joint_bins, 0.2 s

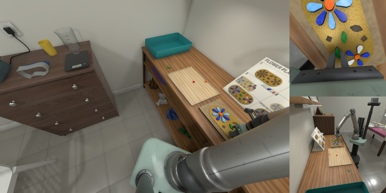R joints 32 18 -11 128 6 34 -69, 327 -262 40, 0 0 -100, 35 -94 0, 16. Torso joints 419. Base. Camera -1 177 639, 52 21 -82, 38 -93 0

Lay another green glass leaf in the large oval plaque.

128 130 129 128 129 125 128 32 128 128 128 128
